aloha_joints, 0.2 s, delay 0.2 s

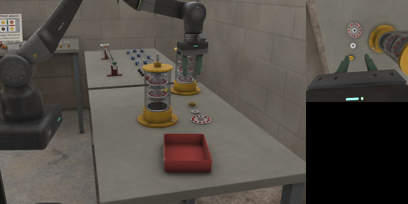R joints -12 51 52 0 77 -96, 704 68 173, 0 0 -100, -95 -31 0, 47. Torso joints 453. Base. Camera 527 -1110 475, 2 94 -34, 100 -2 0
[-0.206, 0.882, 0.908, 0.002, 1.345, -1.682, 0.42, 0.453, 0.000, 0.000, 0.000]

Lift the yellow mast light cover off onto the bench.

[-0.192, 0.728, 0.911, 0.002, 1.499, -1.695, 0.42, 0.453, 0.000, 0.000, 0.000]
